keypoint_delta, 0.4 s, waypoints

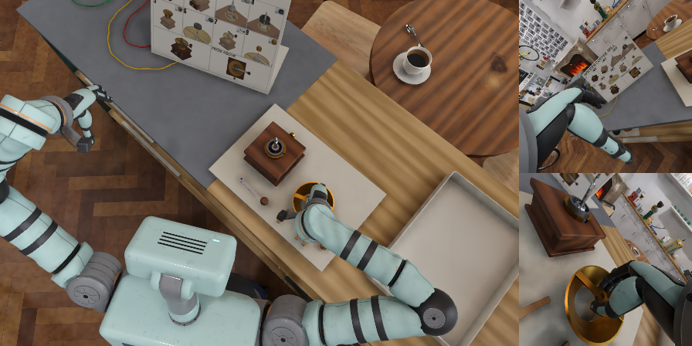R 150 1005 240, 0 100 0, 37 0 93, 27, tips 13 21 104, 18 59 105, 4 61 105. L -329 702 340, 0 100 0, -21 0 -98, 81, tips 13 10 103, 18 -89 104, 3 -90 105. Base. Camera 1073, 0 95 30, 100 0 0

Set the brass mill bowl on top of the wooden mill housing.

R500499500503500508497500491t499504501i500494500m500493500 L500500500 B500499500
